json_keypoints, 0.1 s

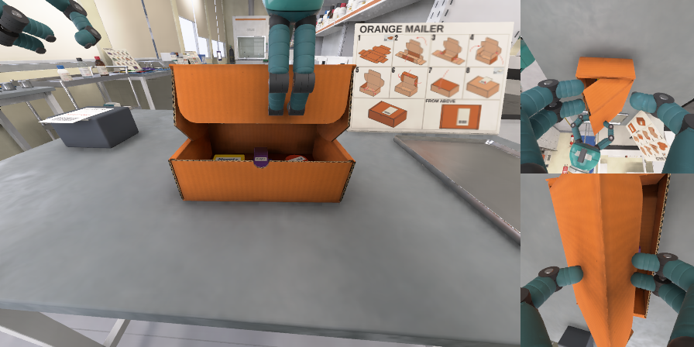R 452 -31 139, 27 -1 -96, -96 2 -27, 48, tips 0 -33 129, 12 32 131, -12 32 131. L 481 250 201, 0 -50 -87, 100 -2 1, 45, tips 0 32 129, 12 -31 130, -12 -31 131. Base. Head 0 34. Camera 196 0 192, 83 0 -56, 0 -100 0
{"right": {"points": [420.0, -29.7, 254.6, 485.1, -31.1, 148.2, 419.6, -30.0, 129.9], "thumb": [0.0, -33.1, 129.1], "index": [11.5, 31.9, 130.8], "middle": [-11.5, 32.1, 131.2]}, "left": {"points": [480.6, 310.0, 304.8, 513.2, 249.7, 201.1, 448.1, 251.1, 200.3], "thumb": [0.0, 31.6, 129.1], "index": [11.5, -30.6, 130.4], "middle": [-11.5, -30.6, 130.7]}, "base": [0.0, 0.0, 0.000], "head": [-0.001, 0.600]}

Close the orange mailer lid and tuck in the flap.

{"right": {"points": [400.8, -28.7, 233.0, 467.0, -29.9, 129.4, 417.2, -29.1, 111.2], "thumb": [0.0, -30.4, 129.3], "index": [11.5, 30.3, 130.3], "middle": [-11.5, 29.1, 130.2]}, "left": {"points": [481.0, 310.1, 304.6, 513.6, 249.8, 200.8, 448.2, 251.2, 200.0], "thumb": [0.0, 31.6, 129.2], "index": [11.5, -30.7, 130.4], "middle": [-11.5, -31.1, 130.6]}, "base": [0.1, 0.0, 0.000], "head": [0.001, 0.599]}
